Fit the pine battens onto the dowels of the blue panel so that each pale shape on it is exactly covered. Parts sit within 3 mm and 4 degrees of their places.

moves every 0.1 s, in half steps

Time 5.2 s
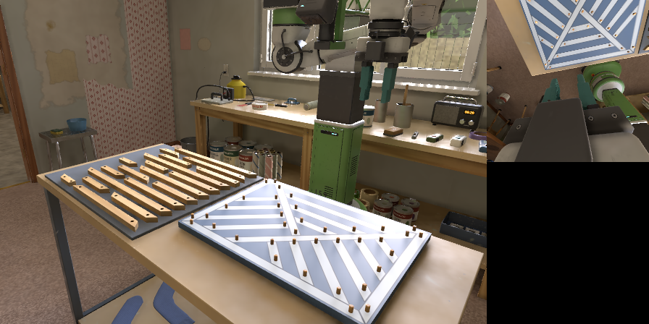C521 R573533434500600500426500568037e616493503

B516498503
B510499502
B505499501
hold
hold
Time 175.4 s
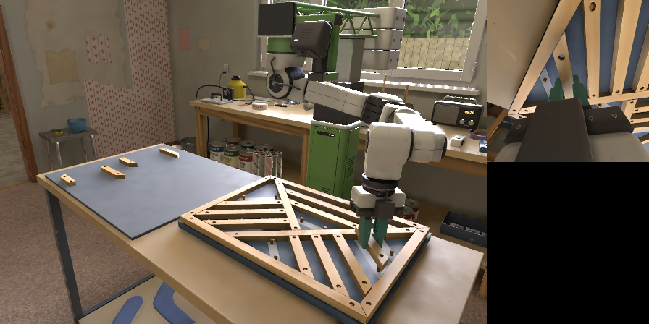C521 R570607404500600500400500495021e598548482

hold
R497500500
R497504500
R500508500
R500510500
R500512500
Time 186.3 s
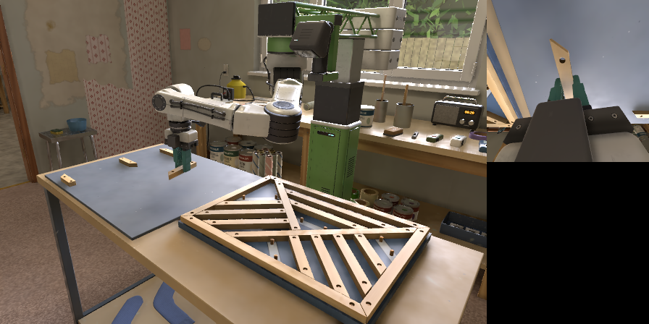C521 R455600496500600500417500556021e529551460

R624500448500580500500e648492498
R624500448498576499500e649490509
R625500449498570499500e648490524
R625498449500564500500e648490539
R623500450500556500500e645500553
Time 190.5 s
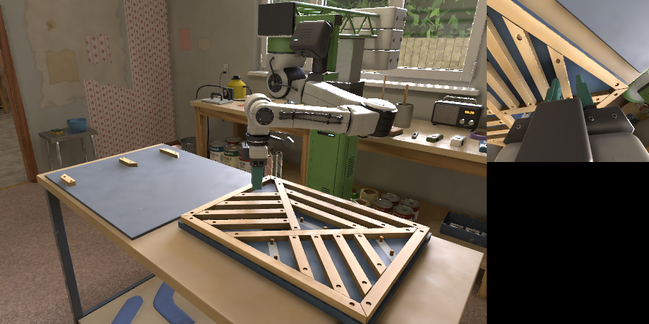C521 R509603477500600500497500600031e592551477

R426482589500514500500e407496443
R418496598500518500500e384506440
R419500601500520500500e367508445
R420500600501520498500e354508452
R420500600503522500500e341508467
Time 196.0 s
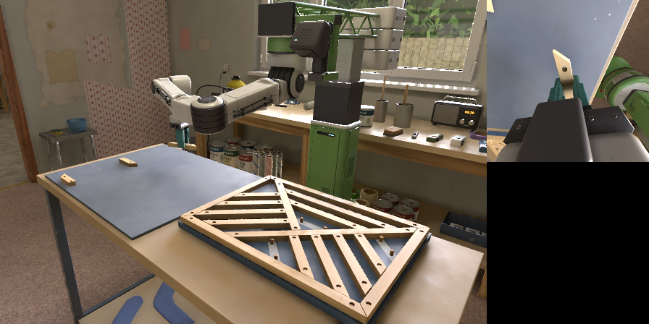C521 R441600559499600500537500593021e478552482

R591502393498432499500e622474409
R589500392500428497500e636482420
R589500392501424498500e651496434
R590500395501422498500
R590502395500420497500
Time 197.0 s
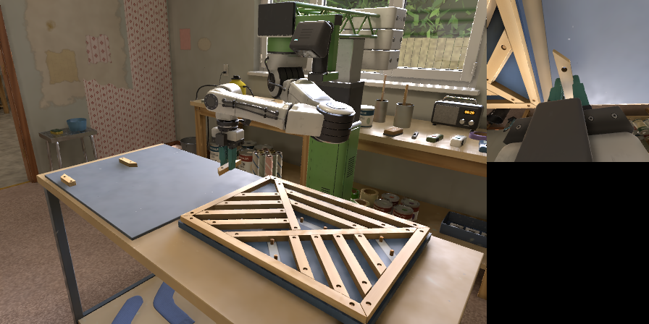C521 R490600500500600500411499546021e563552463

R587500395500418500500e643498559
R588500394500422500500
R588498394498426499500
R587500395498428499500
R587500395498432499500e571498555
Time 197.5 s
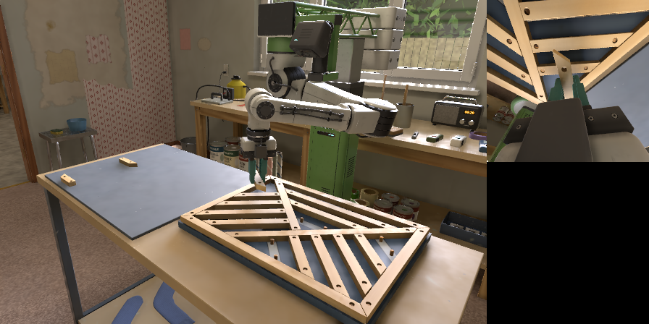C521 R511600475500600500401500483021e595552479

R587500395500436500500e555492547
R588498394500442500500e540490537
R585500394498448499500e530490527
R583502397498456499500
R573508410498470499500
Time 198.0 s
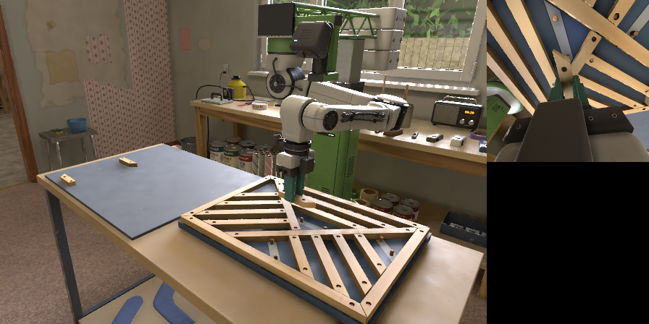C521 R536601445500600501427500431021e605551489

R560516428498482499500
R538526453498492499500
R517530475
R503520493e500506503
Re502496501
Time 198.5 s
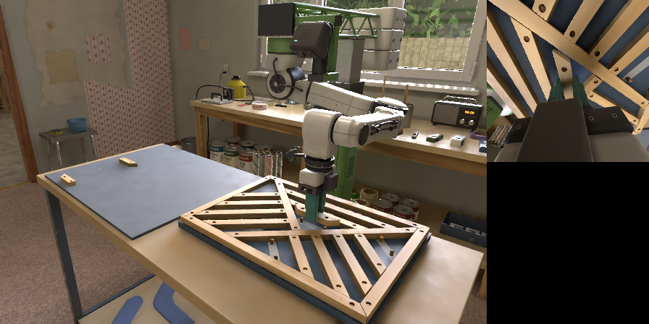C521 R545606433500600500433500425021e606553490

hold
hold
hold
hold
R500502500
R500506500
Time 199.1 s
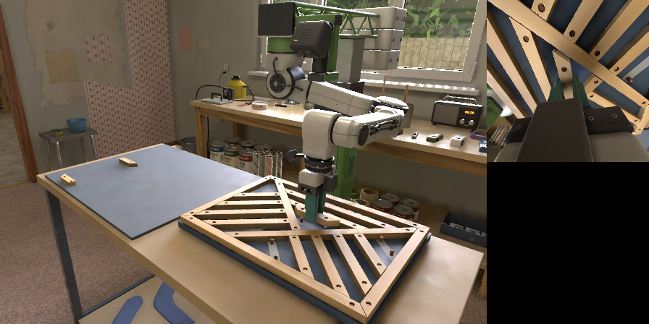C521 R545607433500600500433500426021e606552490

R500508500
R499510502
R499512502
R500512500
R501512498
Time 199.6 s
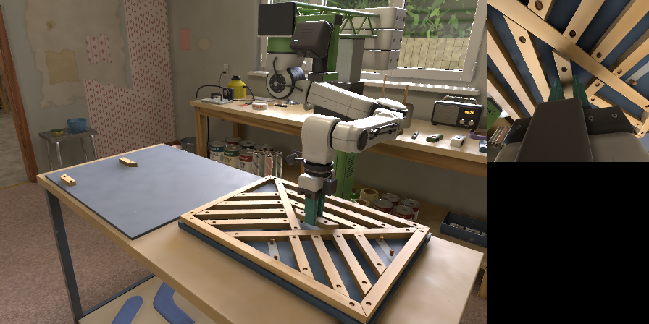C521 R545610433500600500433500426021e605554490

R498516499
R498514499
R499510502
hold
R500502500
hold
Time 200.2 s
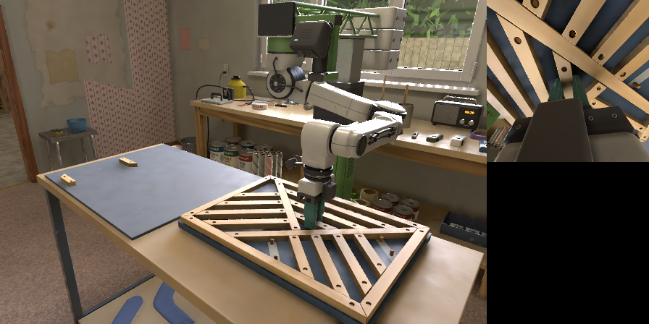C521 R545612433500600500433500426021e605556490

hold
R500502500500500500510
hold
hold
hold
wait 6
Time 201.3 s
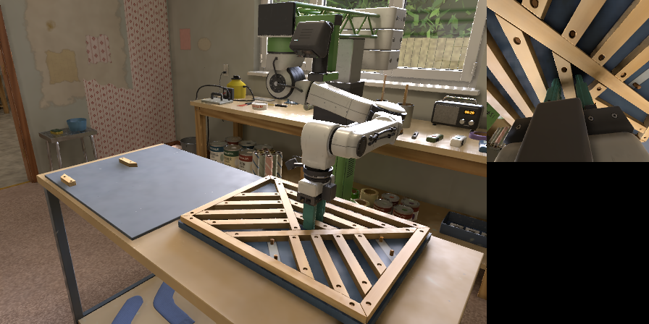C521 R545613433500600500433500426031e605556490

R500480500
R496460505500502500500
R477444520500508500500
R453442536500518500500e494468485
R425460555500530500500e483476476
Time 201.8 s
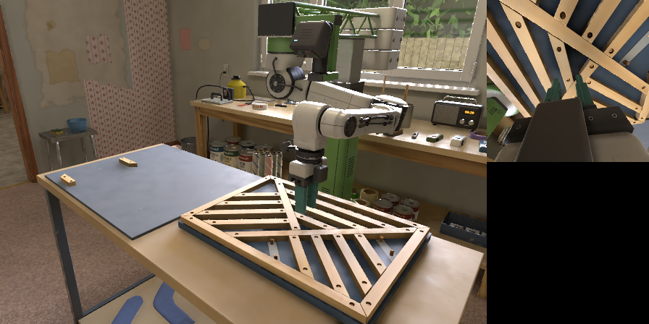C521 R540602437500600500428500430031e605551488

R405484570500538500500e471492469
R395498580500544500500e460504463
R395498580502550501500e448504456
R395500580502554501500e435502450
R396500578500558500500e429502448
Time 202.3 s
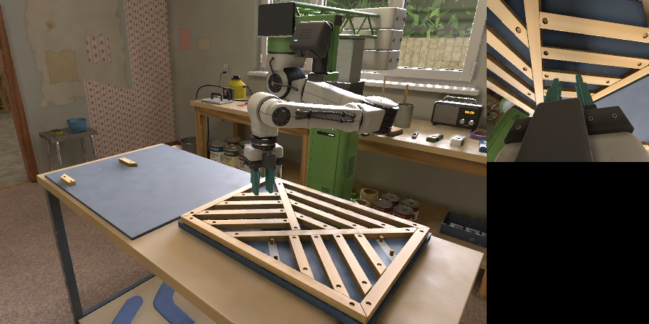C521 R511600459500600500405500470031e593550478

R396500578500562500500e417500446
R396500578502564501500e406502448
R396498578502566501500e396500450
R396498578500568500500e384498453
R395500580500570500500e376496459
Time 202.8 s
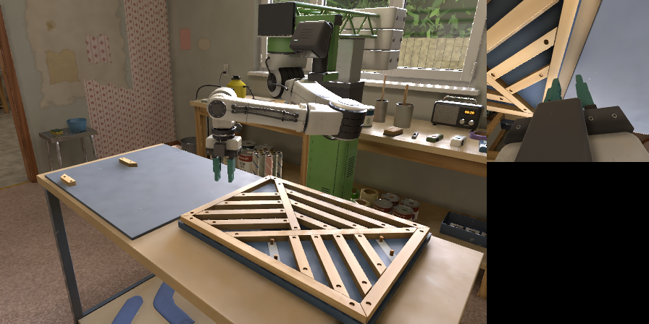C521 R483600480500600500405500530031e567550464

R395500580502572501500e369494469
R396498578502572501500e365494479
R396498578500572500500e364492488
R396498578500572500500e362490499
R396500578500572500500
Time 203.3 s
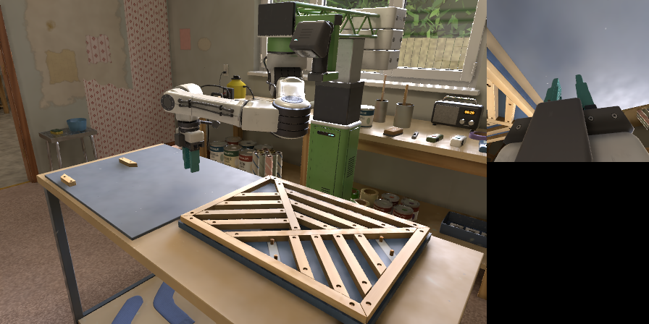C521 R456600500501600500444500583031e531548459

R396500578500572503500
R396500578500570503500
R396500578500568500500e375490541
R396498578500566500500e377484550
R396498578502564501500e387488558
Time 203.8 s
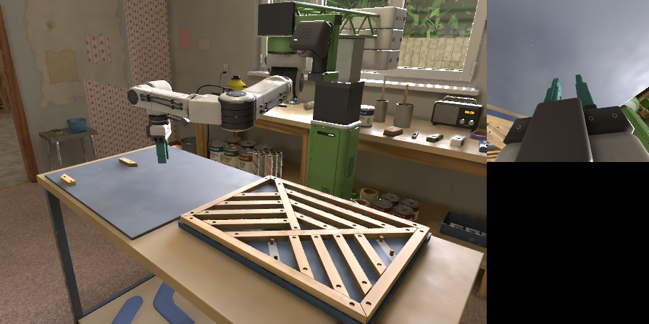C521 R428600521501600500504500600031e496546469

R396500578500562503500e393492566
R395500577499558502500e397488574
R396498575499554502500e399488583
R396498575500548503500e413494586
R400498573500542503500e418492593
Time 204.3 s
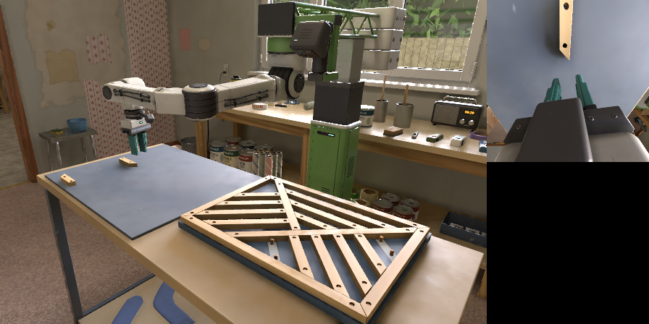C521 R401600542500600500551500586031e469543490

R413500563499534502500e431492589
R427500552499526502500e449496577
R447498537500518503500e465494556
R463500524502512501500
R482498509
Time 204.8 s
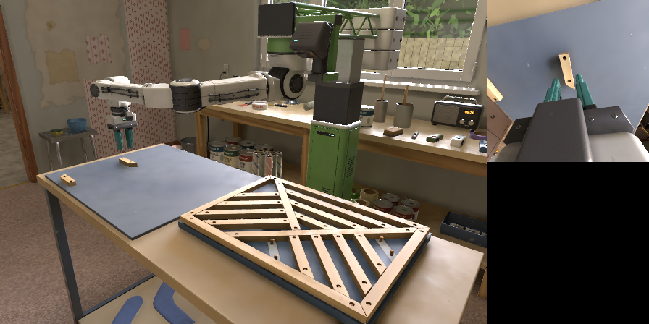C521 R385600553500600500567499574031e455542508

R495498503
hold
hold
R501518498499500502505
R501536498
R500552500
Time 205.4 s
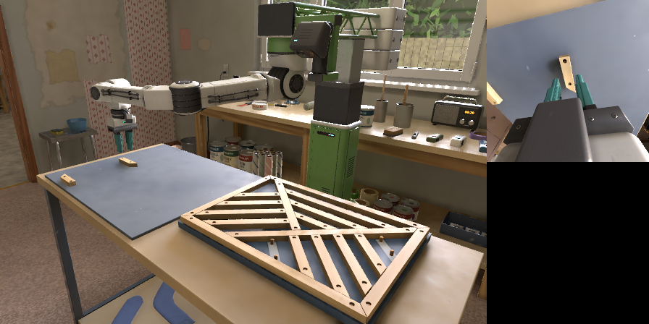C521 R385604553500600500567500574031e455544509

R498558499
R500552500
R500536500
R502518501
hold
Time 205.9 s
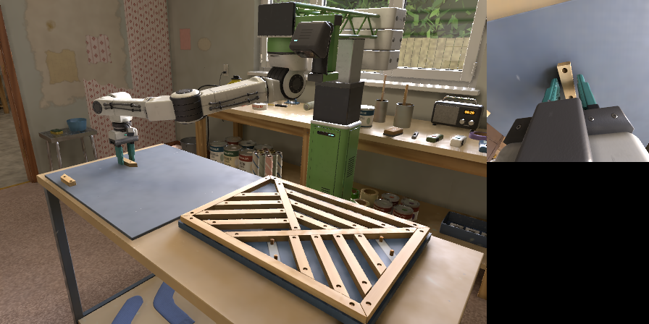C521 R385615553500600500567500574036e456550510

R500500500
hold
R500500500500500500464
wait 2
R500498500
hold
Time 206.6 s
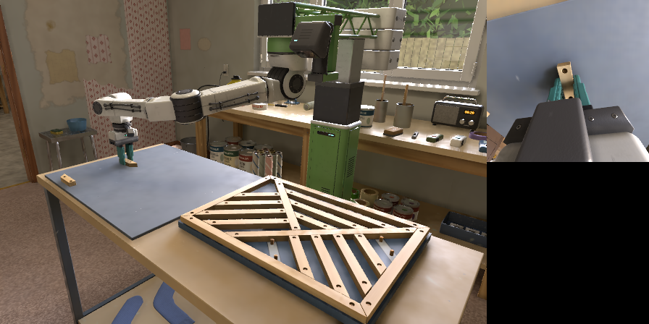C521 R385615553500600500567500574022e456551510

hold
hold
hold
R500480500
R503456497e502474491
R515434484500502500500e509460473
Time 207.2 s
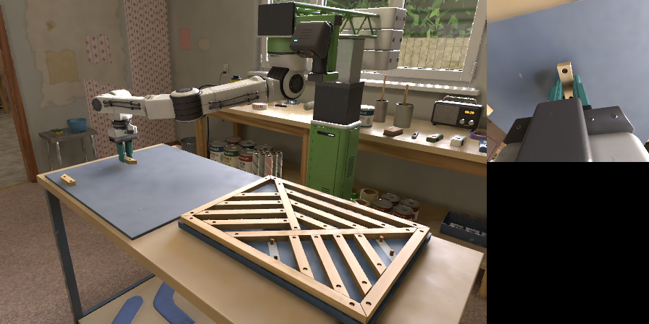C521 R385613553499600500567500574021e456548509

R534428464e523458449
R558448434501506498500e546476421
R577474413501510498500e569490402
R588494404501512498500
R592498402498514499500
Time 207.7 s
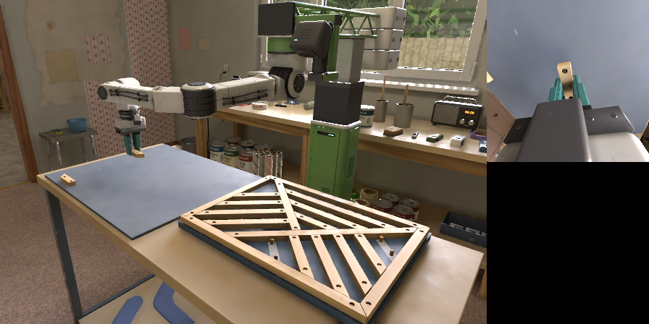C521 R401600535499600500572500570021e469543488

R590500401498514499500e596504413
R590500401501516498500e598502422
R590500401501516498500e606502429
R590500401500518500500e610498437
R589502402498518499500e609498447
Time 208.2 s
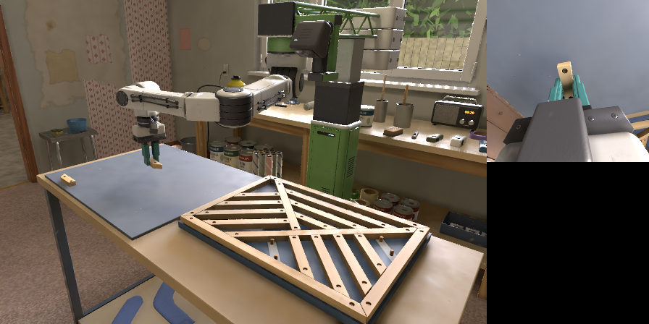C521 R422600512499600500580501560021e497543468

R589500402500518497500e613500455
R589500402501518498500e617498463
R589500402500518500500
R589500402498520499500
R589500402498520499500
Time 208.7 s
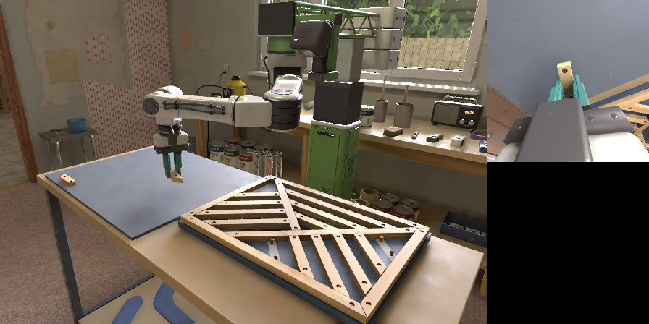C521 R448600483500600500590500544021e527543459

R589498402500520500500
R588498404500518500500e604522504
R586500402500518500500
R587500401498518499500e587518513
R589498402498518499500e580508516
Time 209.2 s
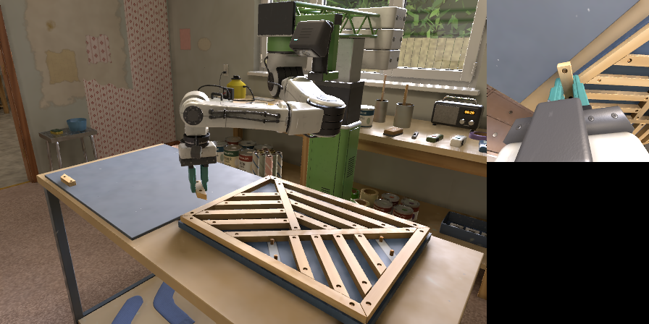C521 R469600460499600500596500529021e554547460

R589500402500518500500e571500516
R589500402500516500500e565506519
R589500402498516499500e553504517
R589500402498516499500e544498515
R587498401498514499500e536498513
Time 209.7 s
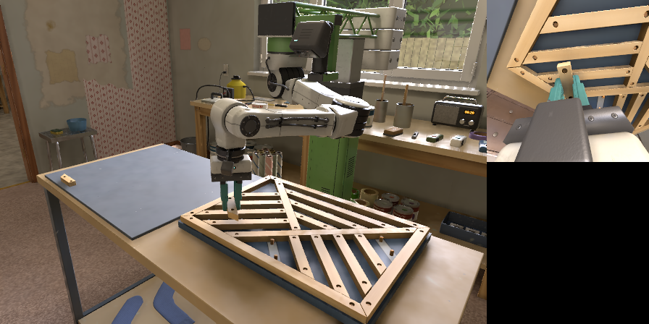C521 R495601431500600500599500513021e570548465

R586500402500512500500
R584502408500510500500
R575510419497506500500
R558516434497504500500
R535524459
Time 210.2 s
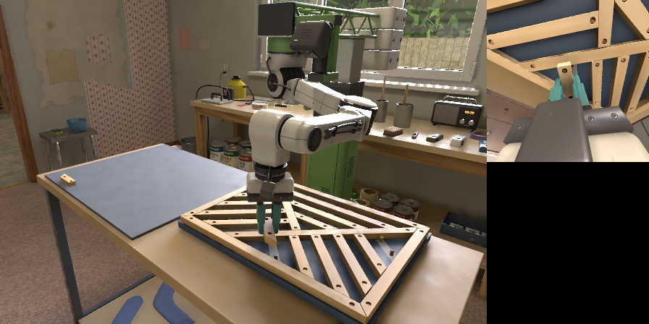C521 R516603409500600500600500506021e575549467

R516528480
R505520494
hold
hold
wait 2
R500502500
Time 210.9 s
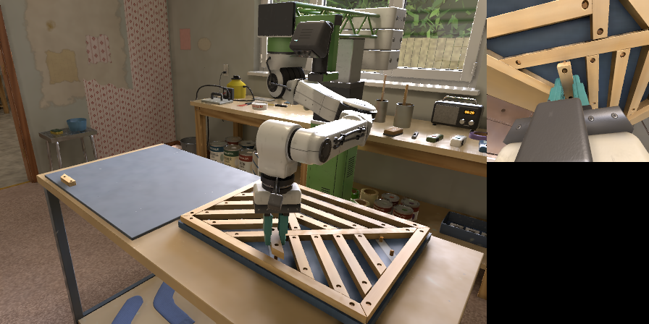C521 R518606406500600500600500505021e574550467

R500504500
R500508500
R500510500
R500512500
R499512502
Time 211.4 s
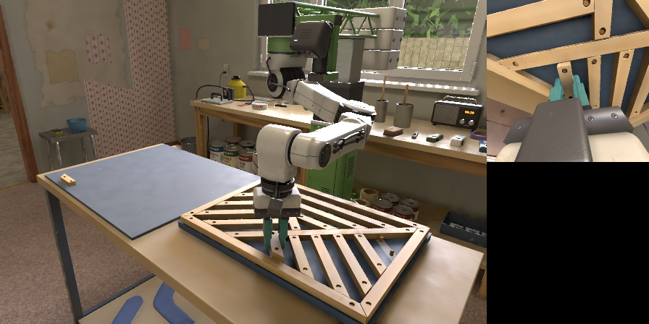C521 R518609406500600500600500505021e574552467

R499514502
R499514502e500500500
R500514500
R500510500
R500506500
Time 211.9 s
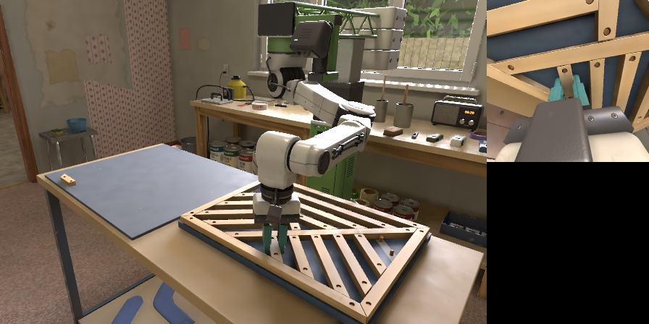C521 R518612406500600500600500505021e574553467

hold
hold
R499502502500500500510
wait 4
R500500500
hold
hold
hold
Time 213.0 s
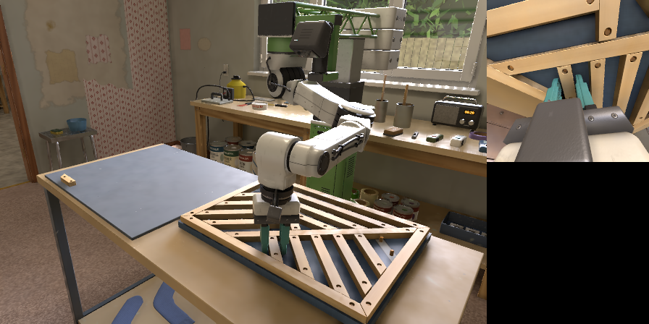C521 R518613406500600500600500505031e574553467

R500478500
R496458505
R477444520500498500500
R450444537500494500500
R422460555500492500500e480482489
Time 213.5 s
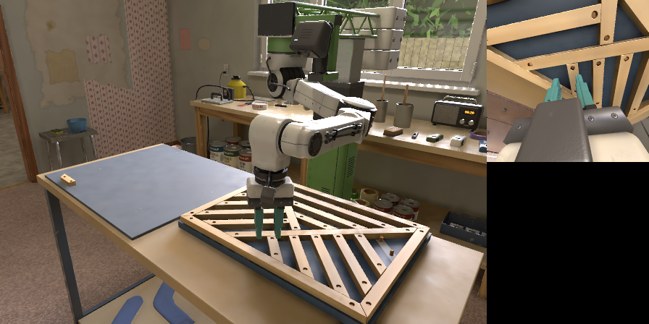C521 R513603410500600500600500507031e573549466

R405482570500488500500
R396496578501486498500
R392500580500486500500
R393500578502484501500e441506484
R393500578502482501500
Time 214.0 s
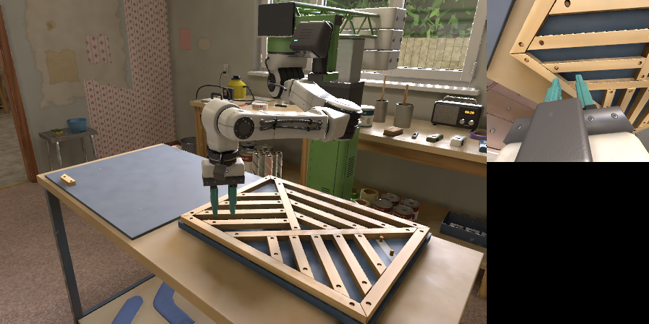C521 R486600430500600500598500520031e562550462

R393498578500482500500
R393500578500480500500
R395500577500480500500e415502491
R395500577500480500500e407498494
R395498577500478500500e405502500
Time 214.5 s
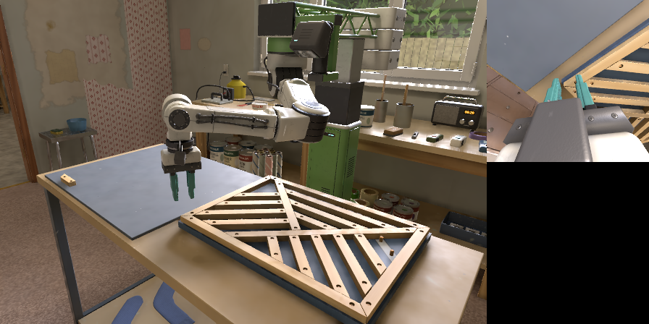C521 R458600450500600500593500537031e539551459

R395498577502478501500e398500505
R395500580502480501500
R395500580500480500500
R393498578500480500500
R395498577499480502500e391494533
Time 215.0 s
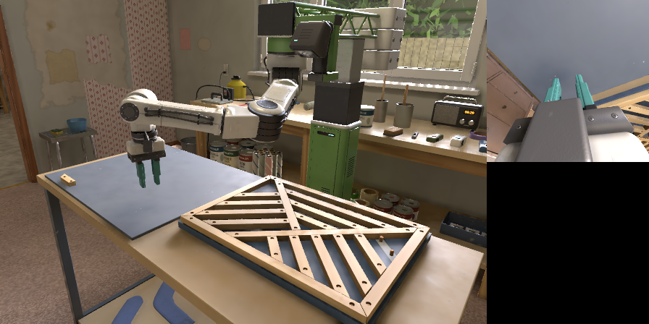C521 R430600471500600500584499554031e511551463

R395500577499480502500e393490540
R395500577500480500500e397490548
R393498578500482500500e393494560
R396498578499484502500e395490567
R397500577499486502500e399486575
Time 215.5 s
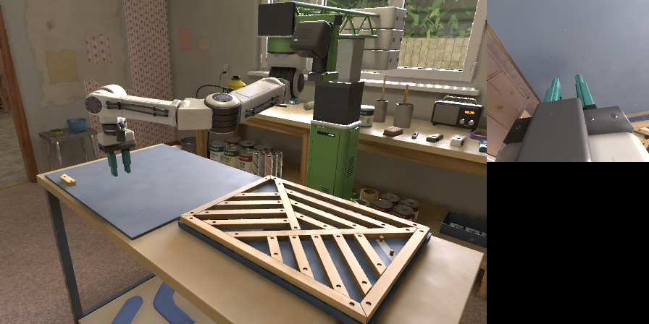C521 R402600492501600500574500567031e482548478

R400500573500488503500e404484582
R410498567500490503500
R426498554499492502500
R447498537500494500500
R463500527
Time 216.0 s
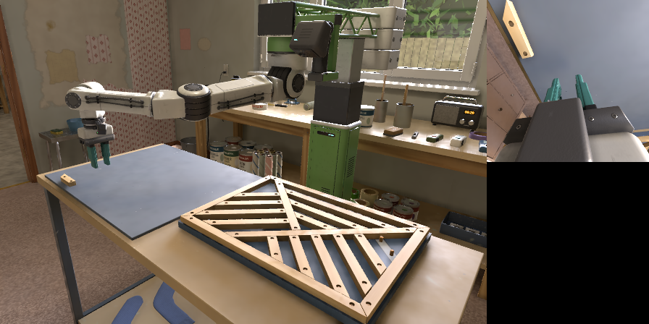C521 R380600508501600500567499574031e462545498

R480500512
R492498504499500502500
R500498497
hold
hold
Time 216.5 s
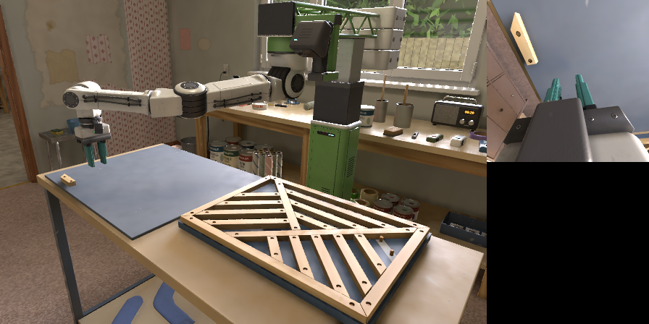C521 R378600509500600500567500574031e460544501

hold
B502498500
B508493500
B517485500
B524478500
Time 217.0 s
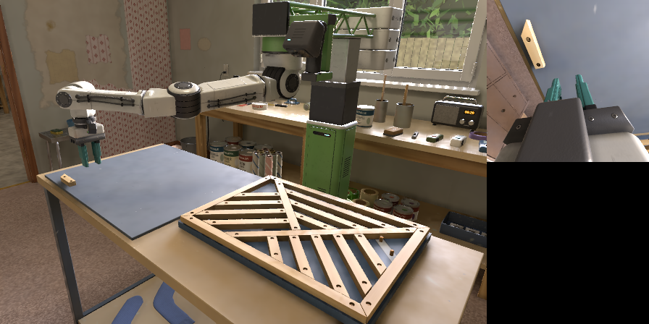C521 R371600508500600500567500574031e455544501

B528475501
B529474501
B527476500
B522480500
B515487500
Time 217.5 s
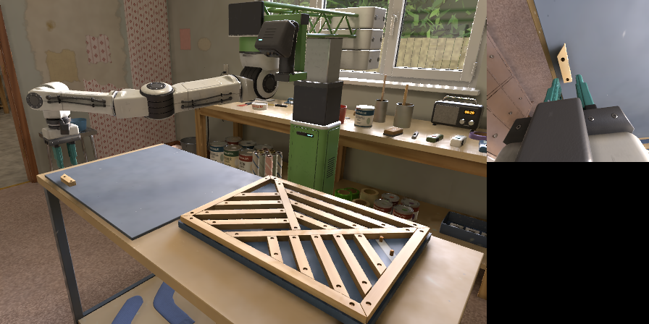C521 R352600506500600500567500574031e436544498

B507494500
hold
hold
hold
hold
R502516501500500500505
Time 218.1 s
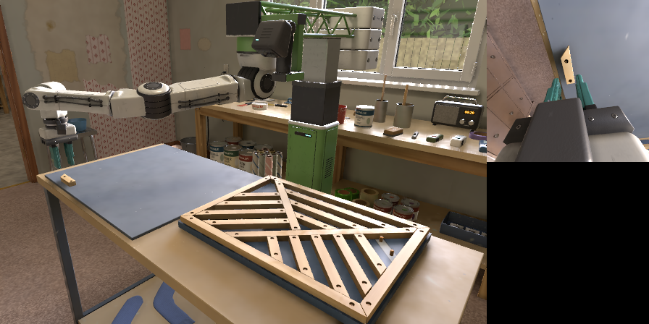C521 R351600506500600500567500574031e433544498

R500534503
R500552503
R500560503
R502552501
R502538501
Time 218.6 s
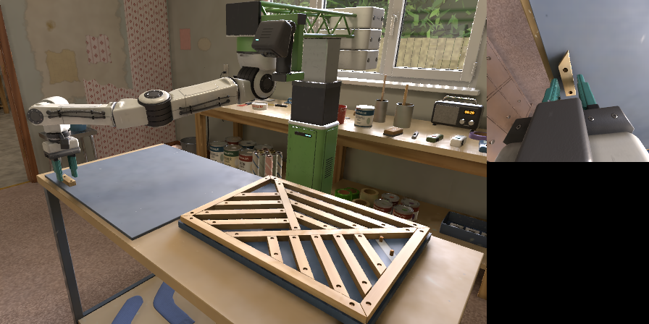C521 R351613506500600500567500574036e434551499

R500518500
hold
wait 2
R500498500500500500464
hold
hold
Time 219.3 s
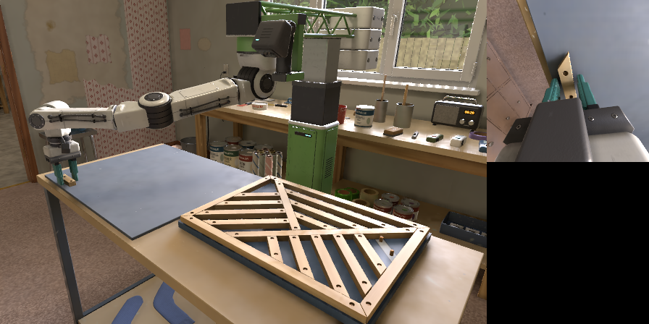C521 R351615506500600500567500574036e434552500

hold
hold
hold
hold
hold
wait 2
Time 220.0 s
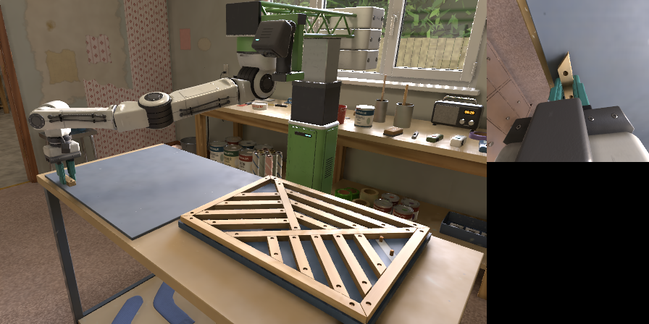C521 R351615506500600500567500574021e434552500

R502478501
R506454499
R526432490500496500500
R553430479500490500500e545474431
R587448462500482500500
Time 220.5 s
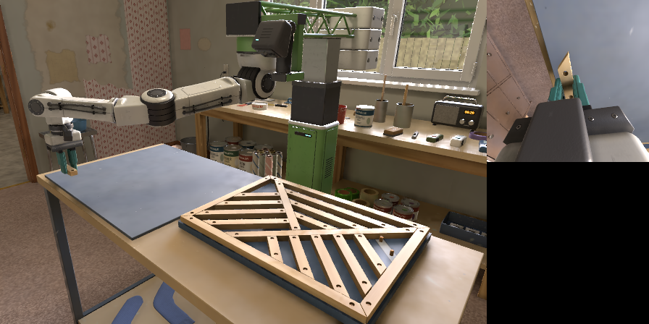C521 R355605505500600500566500575021e439548492

R613478452501476498500
R628496447501472498500
R630500448501470498500e616524416
R630500448501466498500
R631500446501464498500
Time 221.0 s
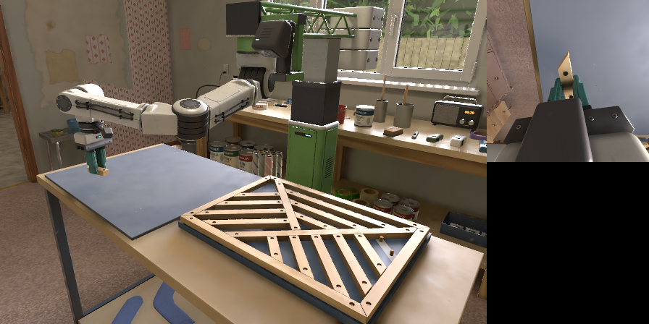C521 R388600491499600499543501590021e467553468

R631500446501462498500e625506447
R630500448501460498500e627488454
R630500448501458498500e630496466
R630500448501458498500e633492476
R630500448501456498500e636482484
